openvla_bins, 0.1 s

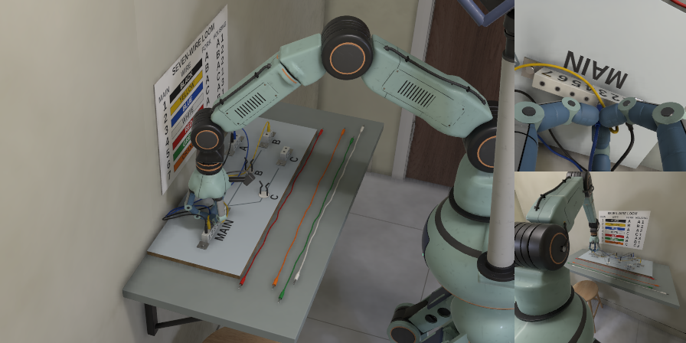R -109 110 1825, -1 79 61, -46 53 -71, 2, tips 0 -10 132, 7 4 131, -8 5 133. Base. Camera 1254, 2 -79 -61

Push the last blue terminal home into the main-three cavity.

128 130 129 128 128 128 12 128 128 128 128 128 128 128 128 128 128 128 128
